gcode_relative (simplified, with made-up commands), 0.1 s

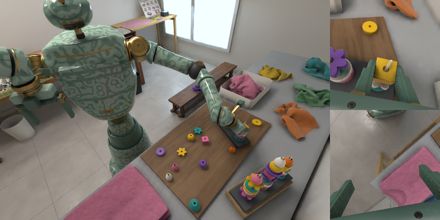R 398 -106 370, 0 0 -100, 0 100 0, 110. L 453 652 124, -8 73 -68, 99 11 0, 31. Base. Camera 867 227 733, -72 10 -68, 22 97 -9

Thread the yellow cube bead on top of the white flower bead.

T2 G91 G1 X-0.1 Y0.0 Z-4.0 A0.0 B0.0 C0.0 S19.2
